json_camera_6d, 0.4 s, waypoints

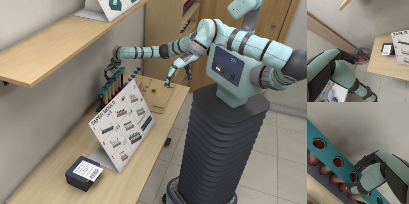R -262 -146 1660, 14 80 58, -94 -8 34, 40, tips 13 12 105, 18 64 106, 4 65 105. L 91 -78 952, -4 79 61, 86 -28 43, 81, tips 13 10 103, 18 -89 104, 3 -90 105. Base. Camera 1067, 5 -79 -61
{"right": {"position": [-0.262, -0.146, 1.660], "rotation": [-0.320, 0.596, -0.736, -0.936, -0.081, 0.342], "gripper": 0.040, "thumb": [0.013, 0.012, 0.105], "index": [0.018, 0.064, 0.106], "middle": [0.004, 0.065, 0.105]}, "left": {"position": [0.091, -0.078, 0.952], "rotation": [-0.511, -0.542, 0.667, 0.859, -0.283, 0.427], "gripper": 0.081, "thumb": [0.013, 0.010, 0.103], "index": [0.018, -0.089, 0.104], "middle": [0.003, -0.090, 0.105]}, "base": [0.000, 0.000, 0.000]}

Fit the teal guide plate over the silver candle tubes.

{"right": {"position": [-0.262, -0.138, 1.666], "rotation": [-0.327, 0.594, -0.735, -0.944, -0.246, 0.221], "gripper": 0.025, "thumb": [0.014, 0.024, 0.103], "index": [0.018, 0.056, 0.104], "middle": [0.004, 0.061, 0.104]}, "left": {"position": [0.092, -0.078, 0.952], "rotation": [-0.511, -0.543, 0.667, 0.859, -0.282, 0.428], "gripper": 0.081, "thumb": [0.013, 0.010, 0.103], "index": [0.018, -0.089, 0.104], "middle": [0.003, -0.090, 0.105]}, "base": [0.000, 0.000, 0.000]}
